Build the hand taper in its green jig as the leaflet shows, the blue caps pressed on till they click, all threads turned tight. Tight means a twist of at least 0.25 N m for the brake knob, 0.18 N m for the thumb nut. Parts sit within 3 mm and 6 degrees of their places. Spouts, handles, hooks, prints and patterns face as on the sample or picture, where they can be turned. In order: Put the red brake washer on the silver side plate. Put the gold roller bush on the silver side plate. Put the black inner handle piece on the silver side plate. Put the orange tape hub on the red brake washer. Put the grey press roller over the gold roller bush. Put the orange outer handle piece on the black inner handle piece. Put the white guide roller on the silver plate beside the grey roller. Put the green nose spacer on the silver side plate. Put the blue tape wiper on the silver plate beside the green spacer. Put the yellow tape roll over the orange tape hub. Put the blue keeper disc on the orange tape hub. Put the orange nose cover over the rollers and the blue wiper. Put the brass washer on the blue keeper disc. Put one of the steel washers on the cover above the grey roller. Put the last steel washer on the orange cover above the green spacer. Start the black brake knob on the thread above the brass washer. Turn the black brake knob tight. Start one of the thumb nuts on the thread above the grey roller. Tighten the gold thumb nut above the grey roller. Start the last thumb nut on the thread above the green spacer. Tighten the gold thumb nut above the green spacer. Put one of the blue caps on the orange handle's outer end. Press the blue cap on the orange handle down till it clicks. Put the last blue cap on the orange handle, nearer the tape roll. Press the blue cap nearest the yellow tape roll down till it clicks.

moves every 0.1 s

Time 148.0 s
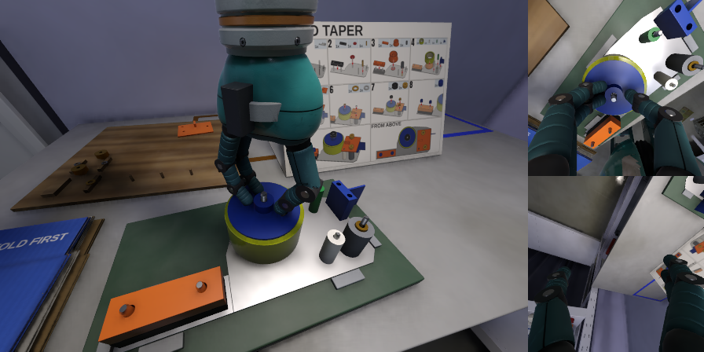C540 R581496251525594523433500574126t500425646i512574647m488574647e619441185 L500541288501600502584500446025t500521646i512479647m488478646e431482317 E528540

Lt500502500i500498500
Lt500502500
L500499500
L500496500
L500492500499500500500
L500487500
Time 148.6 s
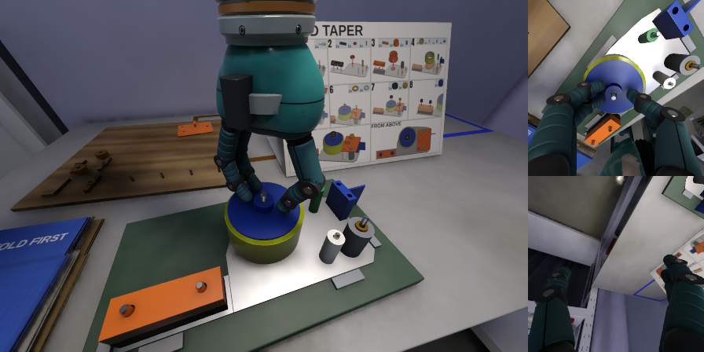C540 R581496251525594523433500574126t500425646i512574647m488574647e619441185 L500540288501600502584500446029t500524646i512477647m488477646e431481317 E528540

L500483500
L500485500
L500490500499500501500
L500495500
